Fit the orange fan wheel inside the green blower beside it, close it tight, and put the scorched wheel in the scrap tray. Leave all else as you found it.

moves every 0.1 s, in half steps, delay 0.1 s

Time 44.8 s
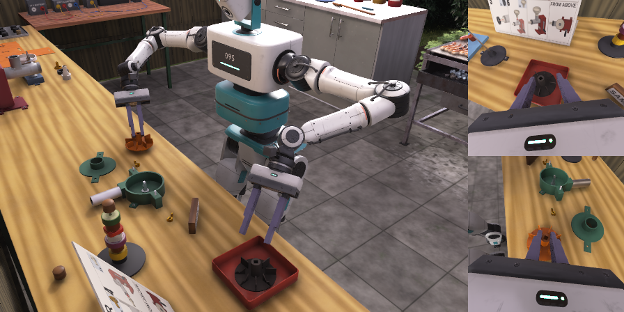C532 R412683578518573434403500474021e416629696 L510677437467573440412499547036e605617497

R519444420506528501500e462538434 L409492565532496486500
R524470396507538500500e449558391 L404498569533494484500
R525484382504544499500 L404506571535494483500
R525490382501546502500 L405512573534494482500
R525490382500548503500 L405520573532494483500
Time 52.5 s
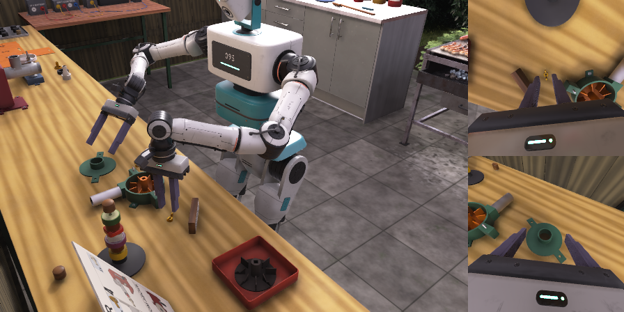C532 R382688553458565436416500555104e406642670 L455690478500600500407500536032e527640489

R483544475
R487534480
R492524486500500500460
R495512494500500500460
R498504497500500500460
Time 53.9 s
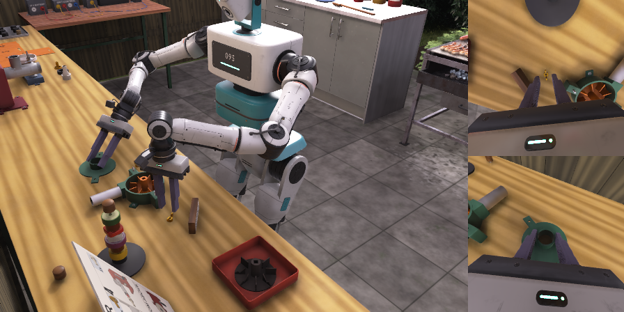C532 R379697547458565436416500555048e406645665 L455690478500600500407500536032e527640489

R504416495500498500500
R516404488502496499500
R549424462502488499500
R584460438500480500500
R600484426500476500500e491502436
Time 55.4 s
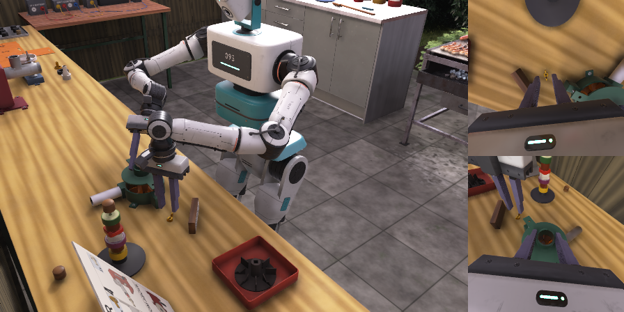C532 R429680510489565425401500514048e407645629 L454690478500600500407500536032e527640489

hold
hold
hold
R500508500
R500516500
R500518500
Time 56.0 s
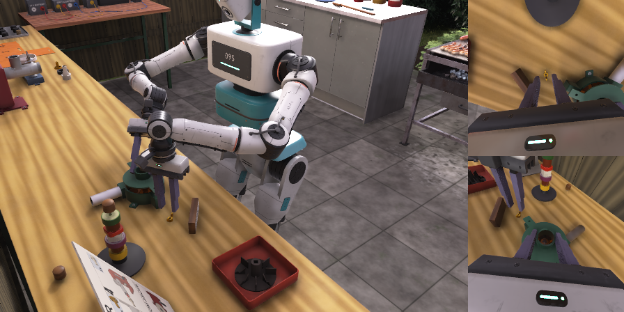C532 R429683510490565425401500513048e407647629 L454690478500600500407500536032e527640489

R500516500
R502516499
R502514499
R500508500
hold
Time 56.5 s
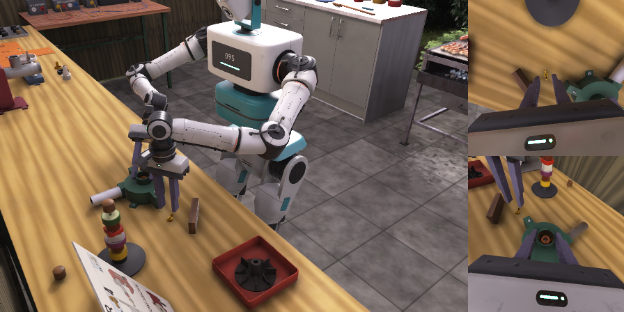C532 R429687509490565425401500513048e408649630 L454690478500600500407500536032e527640489

hold
R500502503502502499530 L500518500
L498534501
R500502500 L500542500
L500540500
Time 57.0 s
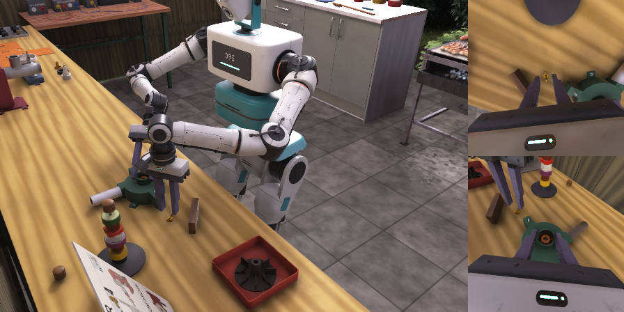C532 R429687510490565425401500514060e408649630 L454695478500600500407500536032e527642490

L500532500
R501496502 L500522500500500500468
R501482512 L498510501
R503466523 L500504500
R504454532
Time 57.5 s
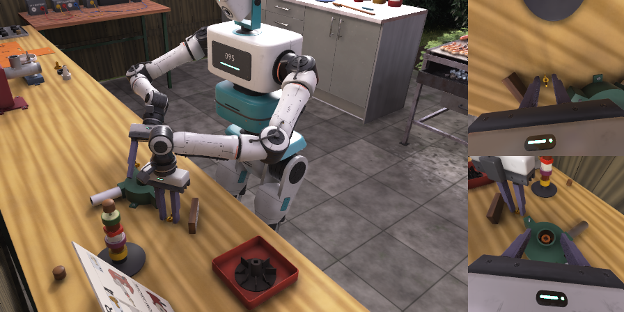C532 R430685511490565425401500514078e407647631 L454701478500600501407500536032e527644491

R506452534
R502462526 L500500500
R502476516
R502488509
hold
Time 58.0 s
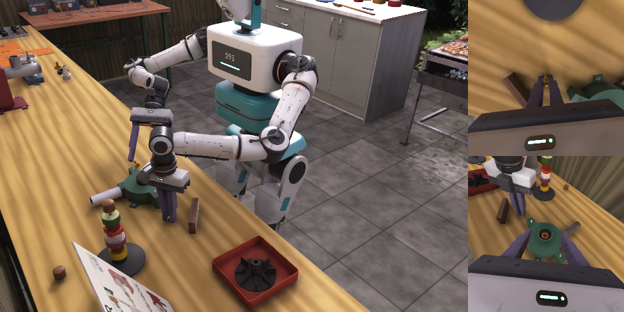C532 R431675518490565425401500514078e405644635 L454701478500600500407500536014e528644491

hold
hold
R495498509508492507460e493476498 L498478501
R489496519517486512460 L496456505500496500500
R483496531527478515460 L487442525500484500500
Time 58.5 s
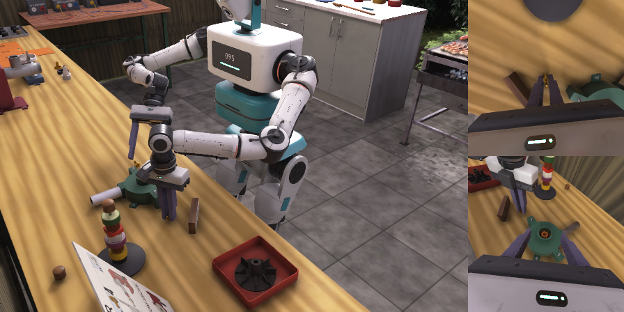C532 R429674520490569429401495509078e403639635 L454696478500600500406500535014e527642490

R482498539533470517500 L477440548500472500500e476464498
R478500544538466516500 L467448566500460500500e470450498
R480504546537466515500 L463462574500454500500e465454504
R480510546537464515462 L465476570500456500500e464474512
R480516546538462514500 L471486555500464500500e471480512
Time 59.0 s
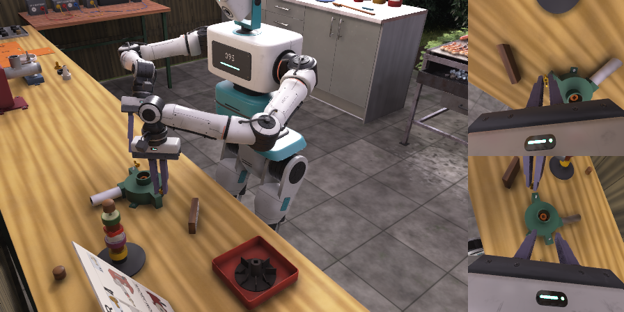C532 R424675532497588453405483474038e401627634 L446684495500600499400500500014e519633491

R480524546537462512500 L481502535502478499500e483486508
R477530545536462510500 L491512517503488500500e494494502
R475536547536462510500 L498510507
R477536545535462509500
R480538540532466506500 L500500500
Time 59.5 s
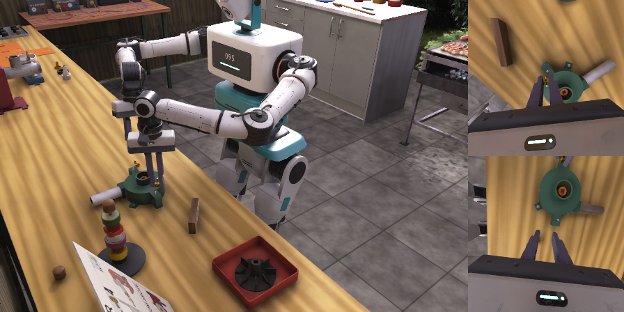C532 R418683545499599484423489437032e402623628 L443685500500600500401500488014e517631492

R484536535527470502500
R487528525518478501500
R492518516512486499500
R498508507
hold
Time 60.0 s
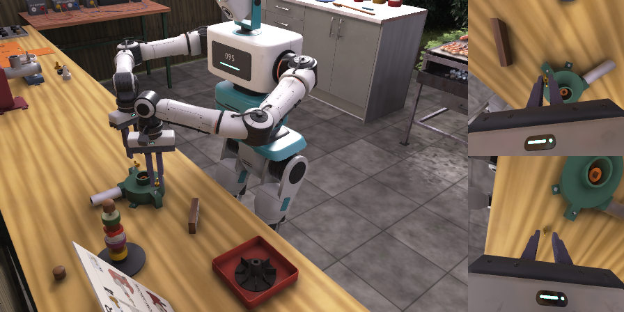C532 R415690551501600500436500424032e403624625 L443685500500600500401500488014e517631492

hold
hold
L497502490
L495502481
L494502479
L495502484
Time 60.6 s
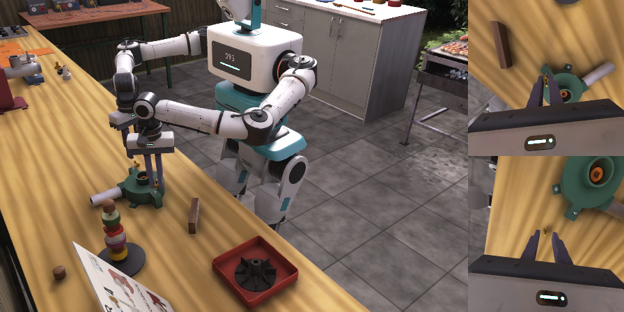C532 R415690551500600500435500424032e403624625 L442686498500600501401500488014e516631492

L495504491
L498506497498500501500
L500508500
L500510500
L500512500
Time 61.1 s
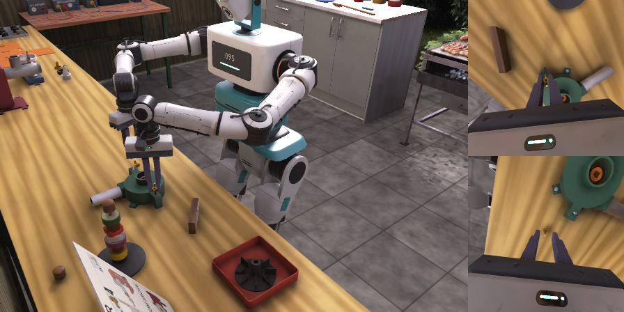C532 R415690551500600500435500424032e403624625 L442687496500600500401500488014e516631492

L500514500500508500500
L500508500500546500500
L500506500500586500500
L500506500500606500500
L500506500500612500500
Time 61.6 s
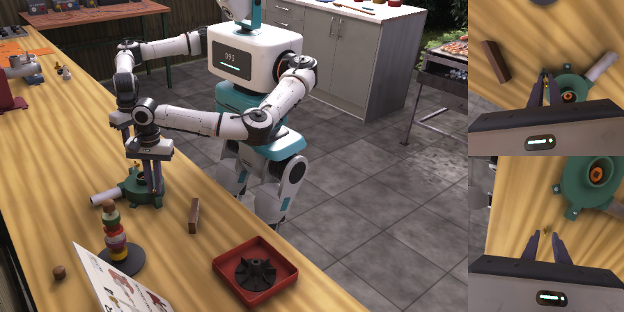C532 R415690551500600500435500424032e403624625 L442689496500600500405500531014e516630492

L499506498500612500500
L499506498500612500500
L499506498500612500500
L499506498500604500500
L500506497500566500500
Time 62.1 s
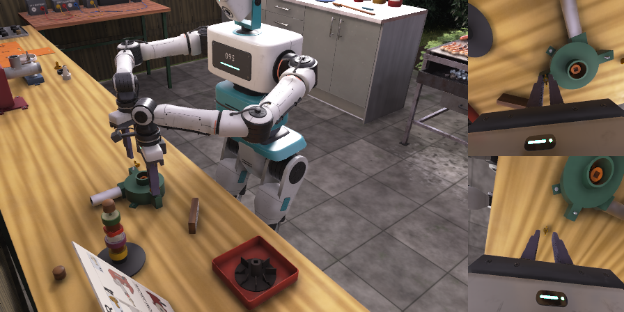C532 R415690551500600500435500424032e403624625 L441689496500600500479500598014e516628492

hold
hold
hold
L500506497500500500519
hold
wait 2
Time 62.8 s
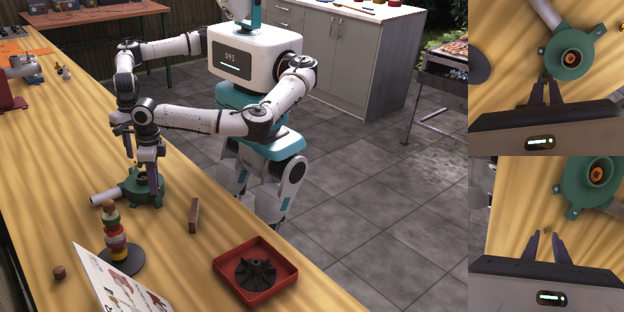C532 R415690551500600500435500424032e403624625 L441689496500600500498500600017e516628492

hold
hold
L507494500
L523488497
L534488489
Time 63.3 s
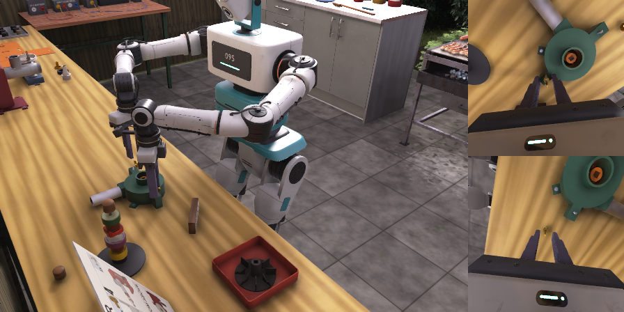C532 R415690551500600500435500424032e403624625 L443689496500600500498500600033e518628491

L533494474
L516498462
L491500459
L468500464
L444500483
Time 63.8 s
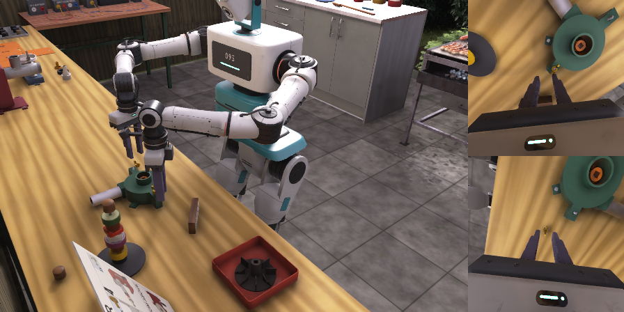C532 R415690551500600500435500424032e403624625 L446688487500600501498499600033e520627490

L439500506
R498500501 L449500526
L479500539
L506500544
L532502536
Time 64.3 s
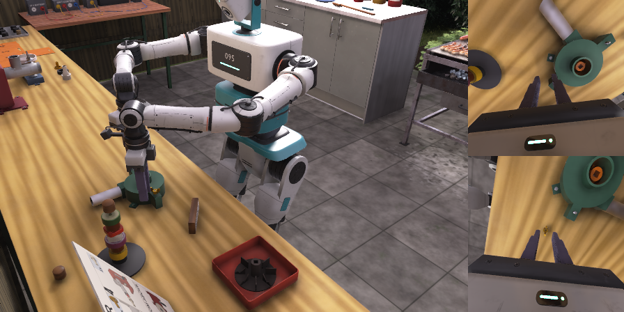C532 R415690551500600500435500424032e403624625 L436688492500600500498500600032e511626495

L558502516500500500500
L562500495
L549500475
L521500461
L494502456
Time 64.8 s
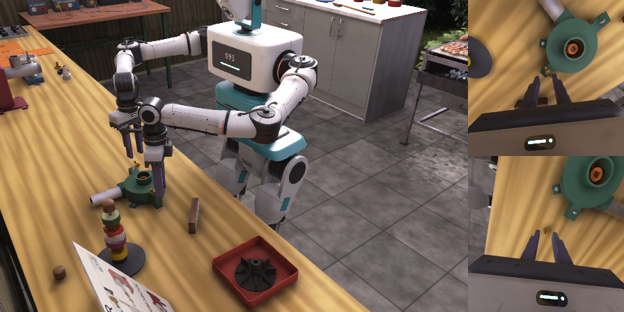C532 R415690551500600500435500424032e403624625 L448688492500600500498500600033e523628488

L466500463
L441500482
L436500506
L452500527
L479500539
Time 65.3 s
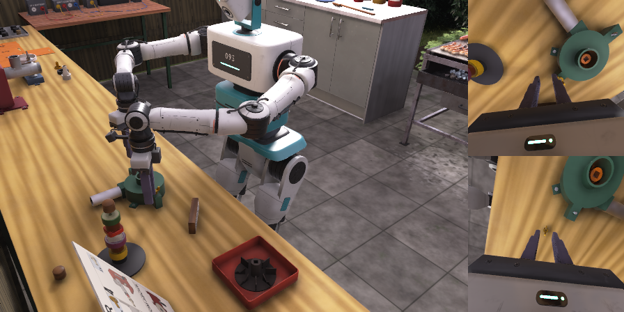C532 R415690551500600500435500424032e403624625 L437688488501600501498499600032e511626495

L506500544
L531500537
L556500517
L562500495
L548500473
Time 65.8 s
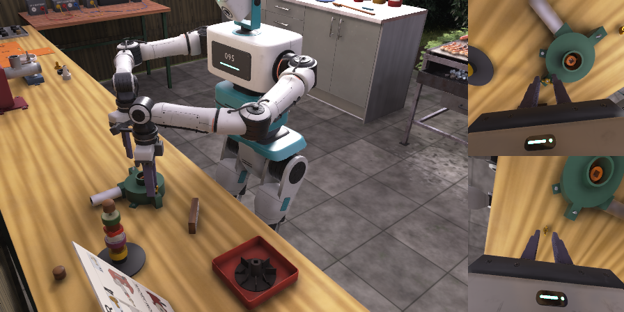C532 R415690551500600500435500424032e403624625 L444688495500600499498501600033e520628490

L521500461
L494502456
L469500463
L443500481
L438500505
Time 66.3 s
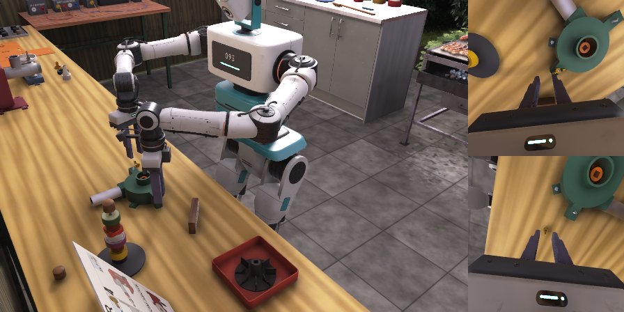C532 R415690551500600500435500424032e403624625 L444688487501600501498499600033e516626492

L452500527
L478500540
L504500545
L531500537
L558500516
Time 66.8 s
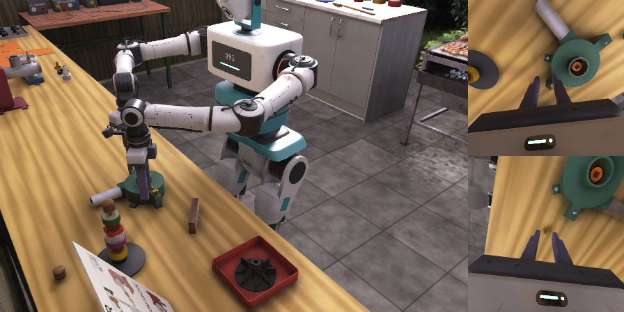C532 R415690551500600500435500424032e403624625 L437688494500600500498500600032e513627493

L562500495
L549500475
L521500461
L494502456
L469502463
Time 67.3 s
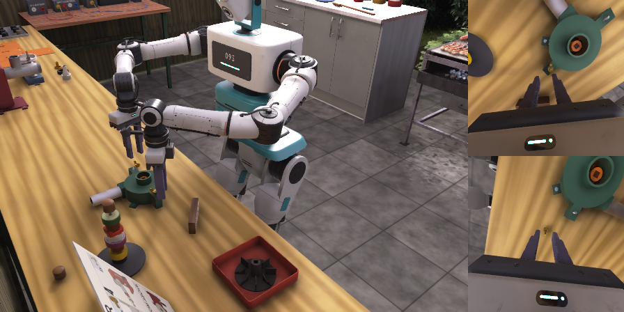C532 R415690551500600500435500424032e403624625 L448688490500600500498500600033e522627489

L448500482
L445500504
L457500520
L470500520
L473498508
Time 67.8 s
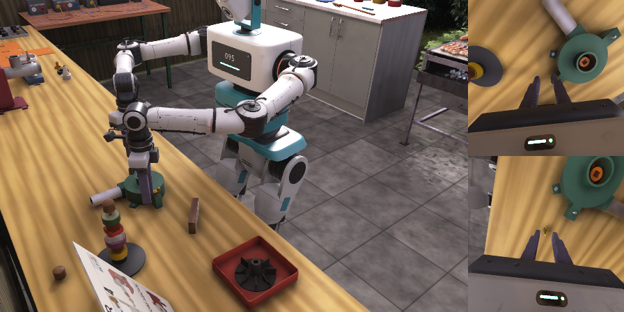C532 R415690551500600500435500424032e403624625 L437688489501600500498500600032e510626495

L479500511
L492502532
L518504539
L549508528
L554508511
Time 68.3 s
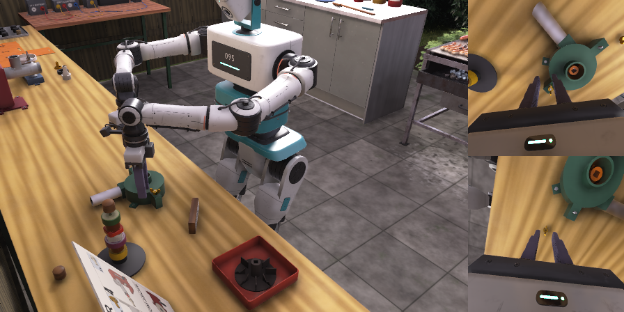C532 R415690551500600500435500424032e403624625 L436689495500600500498500600033e513627494

L528504504
hold
hold
L502500499
L502500499500500500468
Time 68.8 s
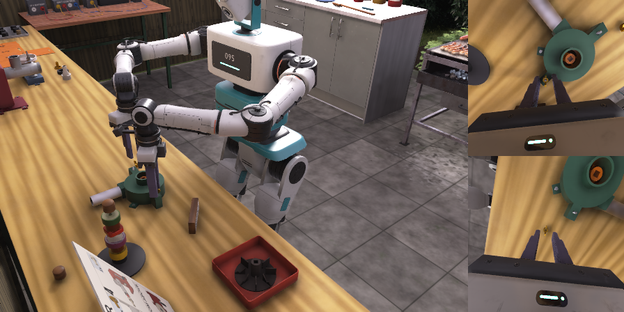C532 R415690551500600500435500424032e403624625 L441690496500600500498500600033e516628492

hold
hold
hold
hold
hold
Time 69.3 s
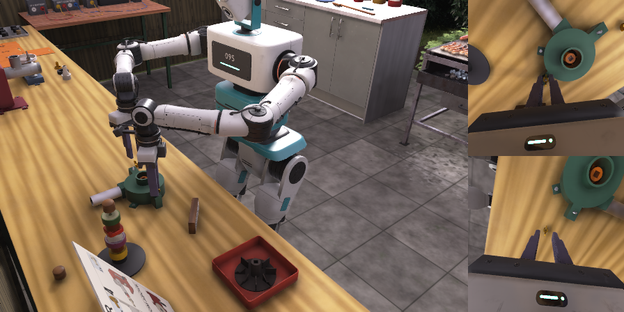C532 R415690551500600500435500424032e403624625 L442690496500600500498500600014e516628492

hold
hold
L500500500500524500500
L500500500500564500500
L500500500500592500500
L500500500500602500500
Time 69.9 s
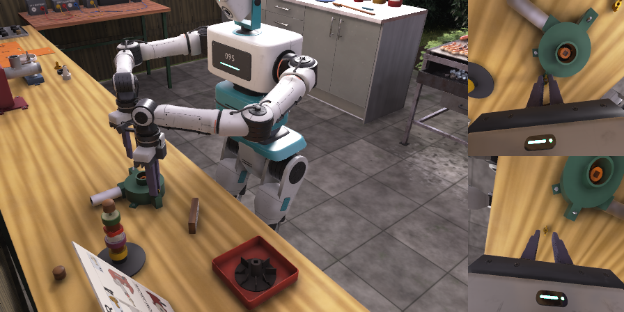C532 R415690551500600500435500424032e403624625 L442690496500600500538500593013e517627492

L500500500500604500500
L500500500500604500500
L500500500500604500500
L500500500500604500500
L500500500500582500500
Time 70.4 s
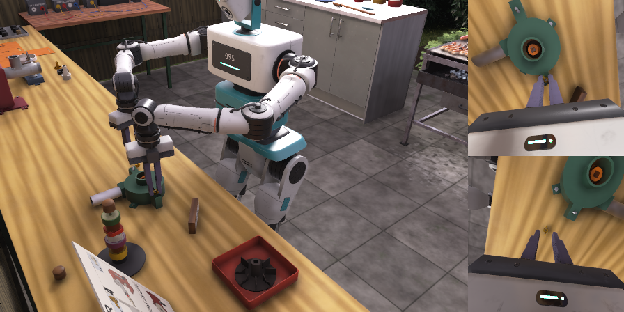C532 R415690551500600500435500424032e403624625 L442690496500600500598500522013e517626491

L500500500500542500500
hold
hold
R500518500501498502500 L500500500498504501522
R499534498
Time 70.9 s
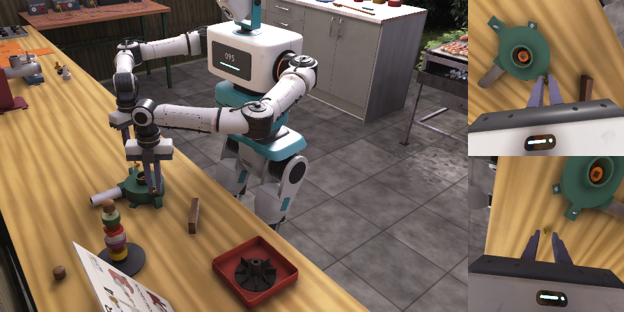C532 R415691551500600500436500423032e403624625 L442690496500600500600500505013e517625491

R502542499 L500500500500504500500
R502540499
R500532500
R500520500499500498468 L500496500
R500512500 L500480500
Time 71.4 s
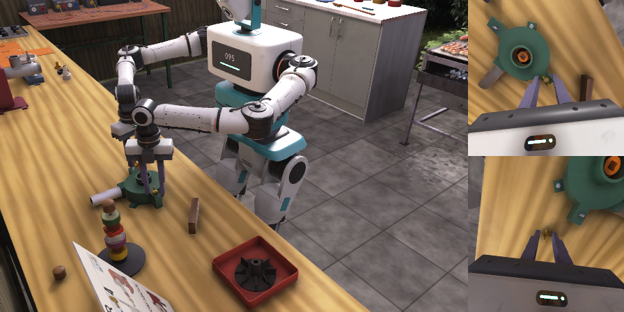C532 R415700551500600500436500423032e403629625 L442689496500600500600500504035e517625491

L500462500
L500450500
R500500500 L500446500
L500456500
L500472500
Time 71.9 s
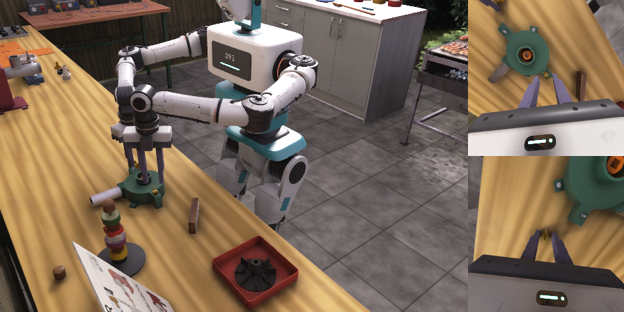C532 R415701550500600500436500423027e403629625 L442677496500600500600500503035e516619491

L500486500
hold
hold
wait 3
R500476500501498502500 L507496487495502509540
R499450496500494500500 L514490472490504520540
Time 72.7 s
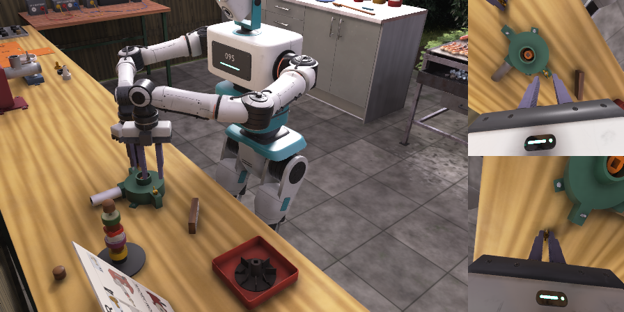C532 R415701551500600500436500423013e403628625 L442676496499600500600501503035e518619490

R501442482500478500500 L523484457485506529540
R500452470500460500500 L528480448480506536540
R499466463500448500500 L532478443478508540540
R497476460500444500500 L533474442476508541533
R496482458500444500500 L533472444475508539500
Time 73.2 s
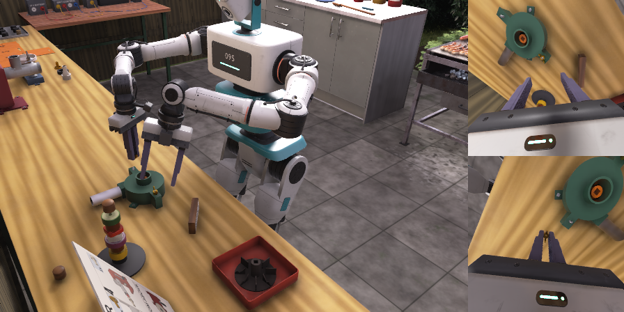C532 R414688544500600500464500407013e406622617 L449671483467593483595532494096e547621480

R496484458498442501500 L531472446475508539500
R497484460498442501500 L528476451478506534500
R497484460498444501500 L524480462481506527500
R496488462500450500500 L516486472486504518500
R496494468500456500500 L511490481491502512500
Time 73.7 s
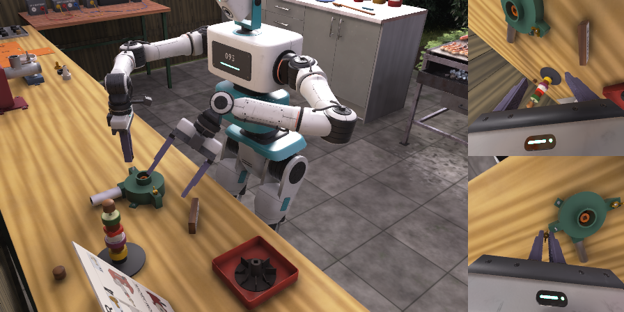C532 R413684533500600500516500401013e411619606 L456664470439573468579557479100e573623482

R497506480498470501500
R500516490498484501500 L502500499
R499514496
hold
hold
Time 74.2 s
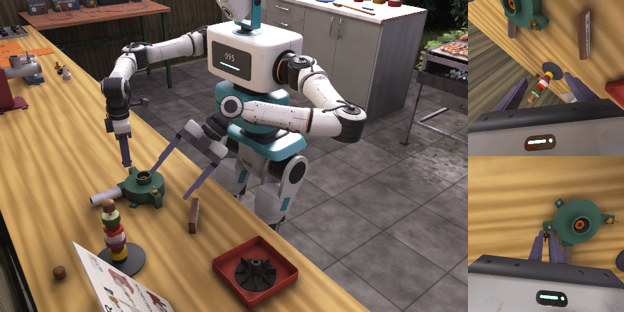C532 R413686528500600500535500406013e413620604 L457663468436570467577559477100e575623482

hold
hold
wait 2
R512500499
R522502499
R523502500
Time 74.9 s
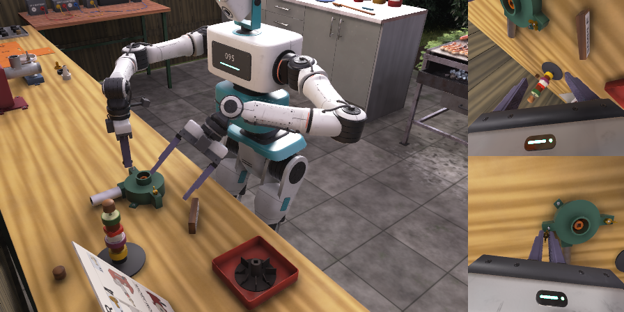C532 R415686528500600500535500406013e413620604 L457663468437570467577559477100e575623482

R517502499
R509504498
R503508500
R500510500
R500510500
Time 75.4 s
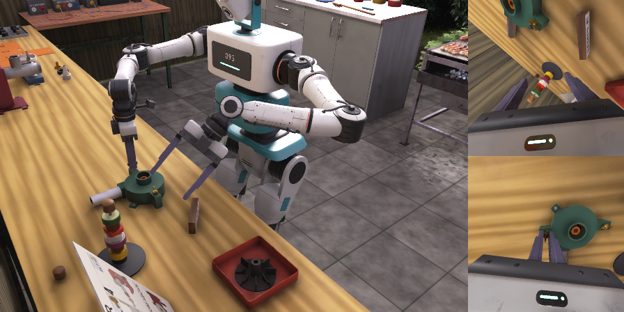C532 R418687528500600500535500406013e413621603 L457663468437570467577559477100e575623482

R500512500
R500514500500506500500
R500508500500546500500
R500506500500588500500
R500506500500606500500
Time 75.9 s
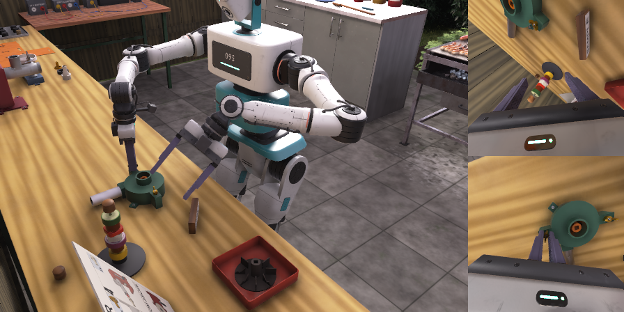C532 R418689528500600500502500400013e413622603 L457663469437570467577559477100e575623482

R502506499500610500500
R500506497500612500500
R500506497500612500500
R500506497500612500500
R500506497500604500500 L499500498
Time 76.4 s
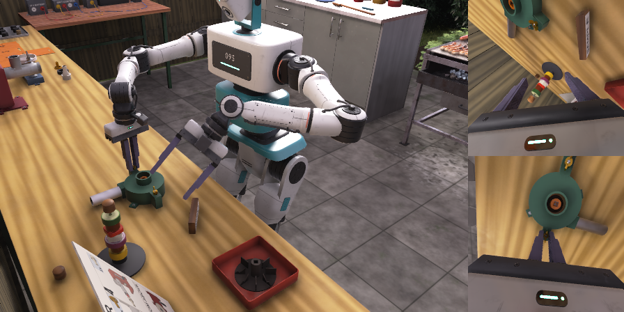C532 R418689528500600500415500447013e414623603 L458663469437570467577559477100e575623482

R500506497500566500500
R500506497500524500500
hold
hold
R500506497500500500519
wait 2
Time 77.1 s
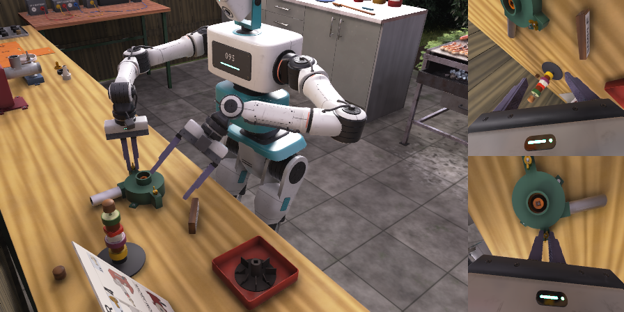C532 R418689528500600500404500474013e414623603 L457663469437570467577559477100e575623482

hold
hold
hold
R501494492
R500488477
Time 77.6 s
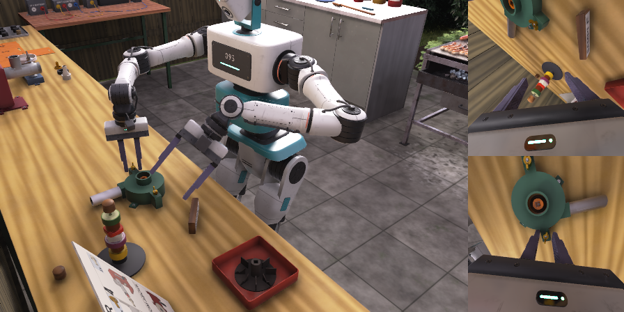C532 R418690528500600500404500474032e414623602 L457663468437570467577559477100e575623482

R493488468
R478494464
R466498476
R458500497
R457500523
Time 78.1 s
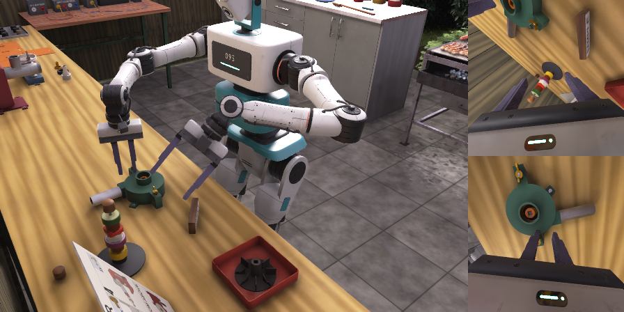C532 R413688521501600501404501473033e420621595 L457663468437570467577559477100e574623482

R466500551
R489502561
R511502554
R535500529
R544500504
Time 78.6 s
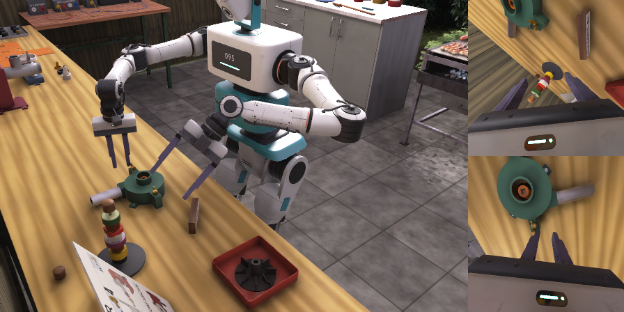C532 R410688533500600500403500474032e410622608 L457663469437570467577559477100e574623482

R543500477
R534500449
R512500437
R489500446
R465500471
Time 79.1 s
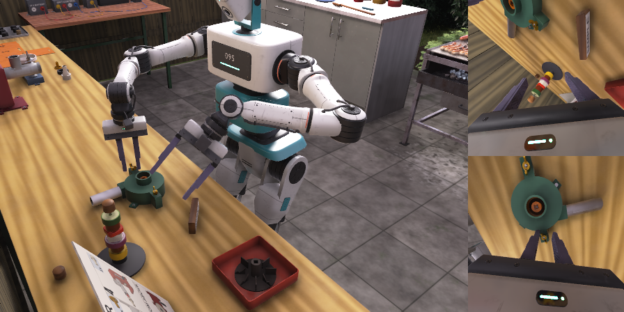C532 R417688523500600501404501474033e419622596 L458663468437570467577559477100e575623482

R455500497
R455500524
R468500550
R489500561
R513502556
